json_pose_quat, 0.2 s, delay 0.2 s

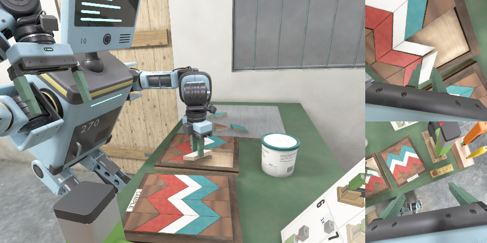R 399 -332 331, 33 -8 -94, -1 -100 8, 110. L 562 0 64, -1 0 -100, 83 -56 -1, 26. Base. Camera 826 -625 444, -42 83 -36, 90 42 -7
{"right": {"position": [0.399, -0.332, 0.331], "rotation": [0.040, 0.985, 0.002, 0.167], "gripper": 0.110}, "left": {"position": [0.562, 0.000, 0.064], "rotation": [0.003, -0.883, -0.469, 0.005], "gripper": 0.026}, "base": [0.000, 0.000, 0.000]}

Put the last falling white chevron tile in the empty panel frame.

{"left": {"position": [0.563, -0.002, 0.063], "rotation": [0.001, -0.883, -0.469, 0.005], "gripper": 0.023}}
